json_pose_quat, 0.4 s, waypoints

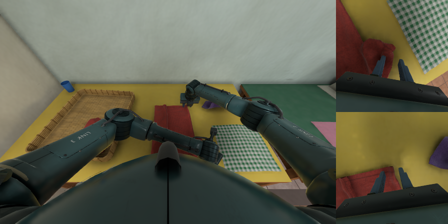R 633 -129 32, 31 0 -95, 0 -100 0, 37. L 317 -192 33, 33 -29 -90, -63 -77 2, 36. Base. Head 0 50. Camera 106 0 589, 64 0 -77, 0 -100 0
{"right": {"position": [0.633, -0.129, 0.032], "rotation": [0.000, -0.988, 0.002, -0.156], "gripper": 0.037}, "left": {"position": [0.317, -0.192, 0.033], "rotation": [0.085, 0.918, -0.325, 0.211], "gripper": 0.036}, "base": [0.000, 0.000, 0.000], "head": [0.000, 0.873]}

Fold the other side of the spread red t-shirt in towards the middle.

{"right": {"position": [0.632, -0.127, 0.018], "rotation": [0.001, -0.988, 0.002, -0.157]}, "left": {"position": [0.317, -0.192, 0.019]}}
